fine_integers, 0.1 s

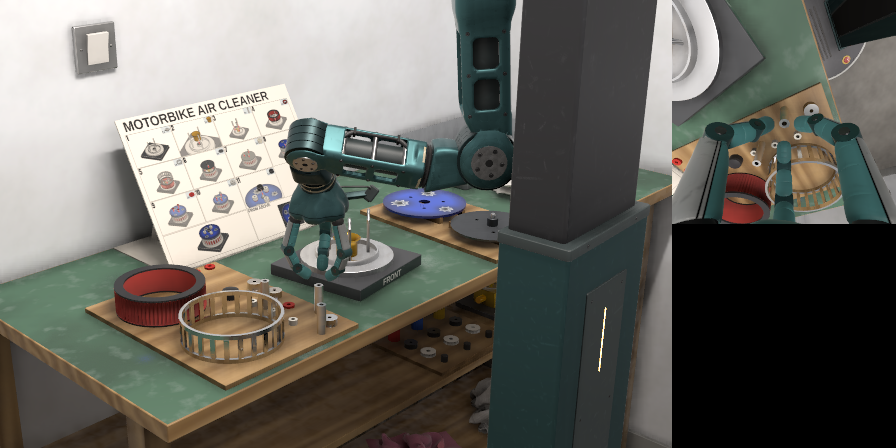R 288 83 888, 0 0 -100, -51 86 0, 28, tips 0 -22 151, 20 11 152, -19 11 151. Base. Camera -730 1197 1541, 62 -70 -36, -75 -66 0
28754,8330,88826,8349,-30261,59,2805,0,-2207,15126,1961,1132,15169,-1928,1113,15100,0,0,0

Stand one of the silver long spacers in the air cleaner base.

28779,8335,88635,8359,-30256,42,2637,0,-2058,15073,1763,1012,15072,-1714,1013,15045,1,0,0
